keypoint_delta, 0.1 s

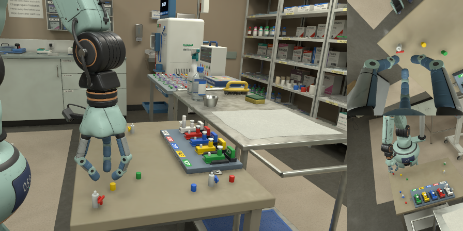R -134 291 556, 1 100 1, 79 -2 62, 30, tips 0 -23 146, 20 11 147, -20 11 147. Base. Camera 374, 1 28 96, 100 -4 0

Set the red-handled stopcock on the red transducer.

R489522490506500496490501501t500500501i500500500m500500500 B500500500
